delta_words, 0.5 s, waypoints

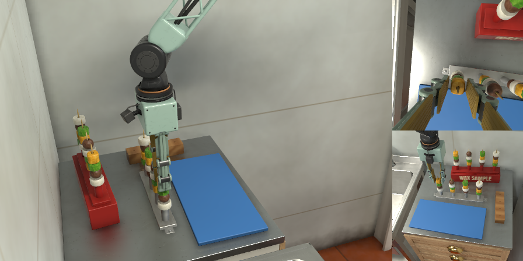R -111 642 950, 0 100 0, -30 0 95, 39. Camera 1689, -1 47 88, 100 3 0

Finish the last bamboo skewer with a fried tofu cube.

R right 29 up 1 away 10
